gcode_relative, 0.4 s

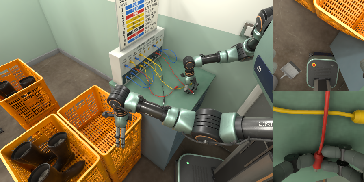R 240 -388 3, -27 13 -95, -68 -72 9, 8, tips 0 -14 130, 12 12 130, -12 11 131. L 615 83 164, 0 0 -100, 0 -100 0, 126, tips 0 75 145, 12 -74 147, -12 -74 147. Base. Camera 480 444 823, 13 -68 -72, -98 -17 -2

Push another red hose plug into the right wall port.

T1 G91 G1 X0.0 Y0.0 Z0.0 A0.0 B0.0 C0.0 S0.0
T1 M100 (thumb) 0.0 21.8 -13.1
T1 M100 (index) 0.0 -14.1 -9.3
T1 M100 (middle) 0.0 -13.2 -9.9
